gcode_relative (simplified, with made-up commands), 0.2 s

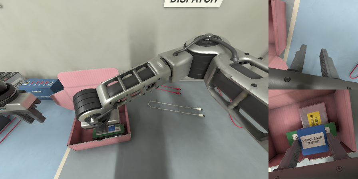R 301 109 100, 24 4 -97, 18 -98 0, 55. L 297 368 150, 0 0 -100, -8 100 0, 30. Base. Head 0 45. Camera 122 0 482, 71 0 -71, 0 -100 0

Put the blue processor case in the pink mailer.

T1 G91 G1 X1.4 Y0.2 Z-34.5 A0.0 B0.0 C0.0 S49.5
